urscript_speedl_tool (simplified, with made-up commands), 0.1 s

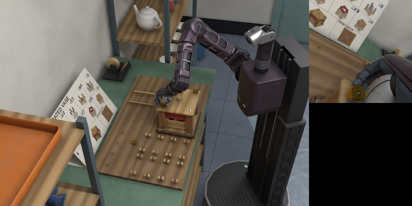R -13 1281 1410, -1 100 1, -80 -1 60, 20, tips 12 22 104, 20 55 105, 5 56 105, -8 35 48, -18 35 43. Base. Camera 1468, -3 67 74, 100 4 0

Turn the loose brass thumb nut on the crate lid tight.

speedl(in_tool([0.003, 0.006, -0.004, -0.02, 0.01, -0.28]), a=5)
rq_move(171)
set_thumb([-0.001, -0.019, 0.001])
set_index([-0.001, 0.023, 0.000])
set_middle([0.000, 0.021, 0.001])
set_ring([0.000, 0.000, 0.000])
set_little([0.000, 0.000, 0.000])
set_base([0.000, 0.000, 0.00])
